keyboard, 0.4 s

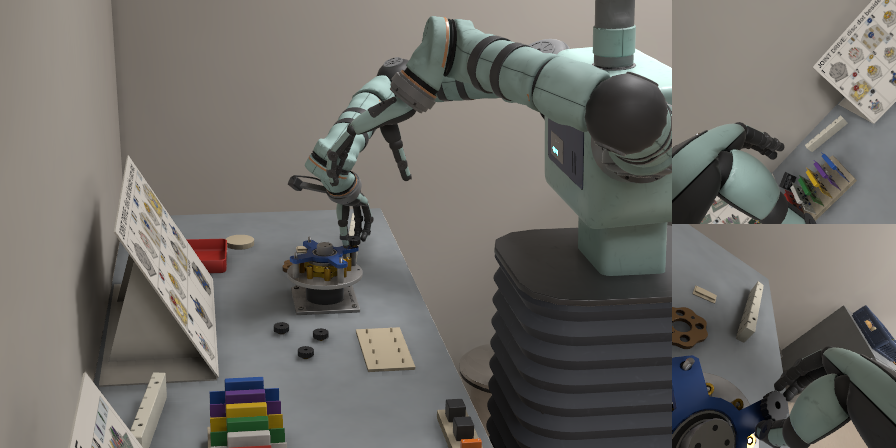R 35 742 1984, 1 100 0, 53 -1 84, 34, tips 13 16 105, 18 63 106, 3 62 105. L 48 455 1462, 0 100 0, 99 0 11, 81, tips 13 10 103, 18 -89 104, 3 -90 105. Base. Camera 859, 0 34 94, 100 0 0

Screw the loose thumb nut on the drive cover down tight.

R> x12 thumb 0 6 0 index -1 -6 0 middle 0 -5 0
